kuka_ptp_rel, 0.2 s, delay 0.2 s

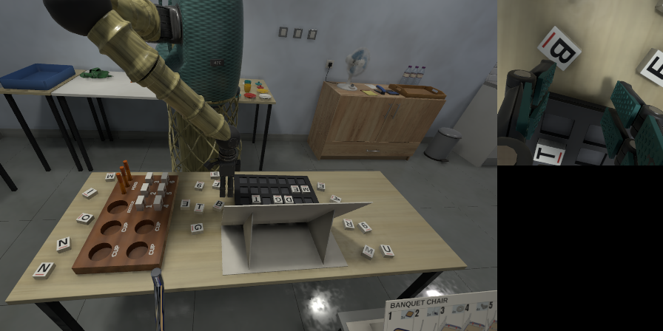R joints 103 23 38 118 -103 -43 25, 563 -78 78, 1 1 -100, -94 35 0, 58. Torso joints 831. Base. Camera 1206 -333 705, -71 38 -59, 41 91 9

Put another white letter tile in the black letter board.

PTP_REL {A1 1.35, A2 4.32, A3 -3.35, A4 1.51, A5 -2.22, A6 1.17, A7 -2.31}
